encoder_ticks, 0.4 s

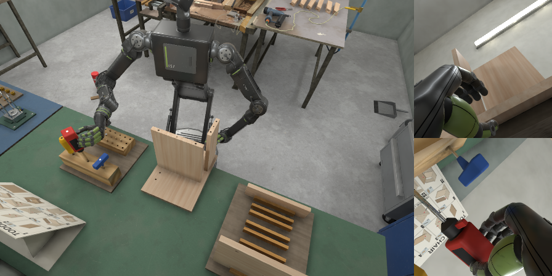R joints 22 41 -27 112 -17 -37 -42, 602 -286 1032, 83 -54 14, 56 82 -15, 38, tips 11 16 125, 20 70 125, 3 69 125, -13 65 121, -27 66 109. L joints 23 46 -103 80 -112 -104 150, 340 203 806, 93 -37 -1, 0 2 -100, 42, tips 15 -18 124, 21 -75 125, 4 -75 125, -13 -76 121, -28 -78 110. Torso joints 416. Base. Camera 1086 289 1778, -63 -8 -77, -19 98 6
2298,2512,1743,3327,1857,1627,1570,38,11,16,125,20,70,125,3,69,125,-13,65,121,-27,66,109,2313,2572,871,2963,774,863,3757,42,15,-18,124,21,-75,125,4,-75,125,-13,-76,121,-28,-78,110,416,0,0,2048

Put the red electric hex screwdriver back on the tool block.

2338,2533,1718,3343,1990,1530,1565,23,17,38,121,20,60,123,3,63,123,-12,65,121,-27,66,109,2314,2572,871,2965,775,864,3757,41,15,-18,124,21,-76,126,4,-75,125,-12,-77,122,-28,-78,110,416,0,0,2048
